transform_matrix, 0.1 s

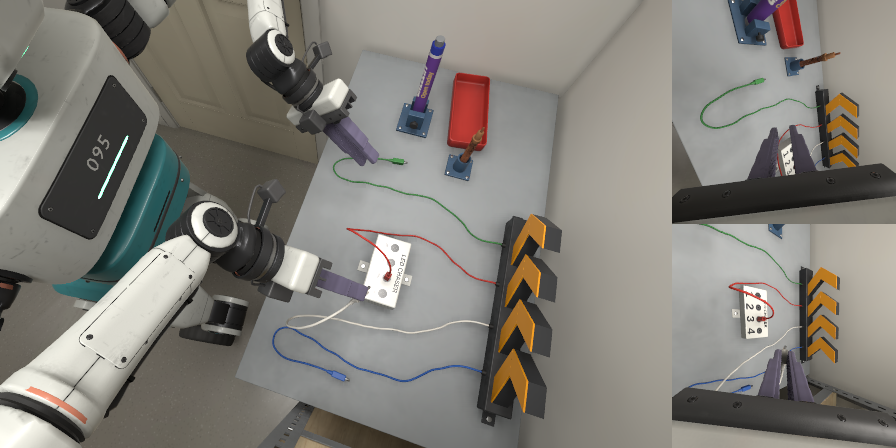R 503 -86 199, 69 1 -72, 70 -26 67, 11. L 486 195 143, 68 -16 -72, 71 -13 69, 21. Camera 498 -187 749, -7 35 -93, 98 17 -1
right matrix: 0.184 0.699 0.691 0.503 0.965 -0.263 0.009 -0.086 0.188 0.665 -0.723 0.199; gripper: 0.011
left matrix: 0.206 0.708 0.675 0.486 0.978 -0.127 -0.165 0.195 -0.031 0.695 -0.719 0.143; gripper: 0.021

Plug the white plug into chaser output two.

right matrix: -0.102 0.703 0.703 0.511 0.993 0.110 0.034 -0.065 -0.053 0.702 -0.710 0.211; gripper: 0.000
left matrix: -0.095 0.737 0.669 0.491 0.960 0.245 -0.134 0.221 -0.262 0.630 -0.731 0.134
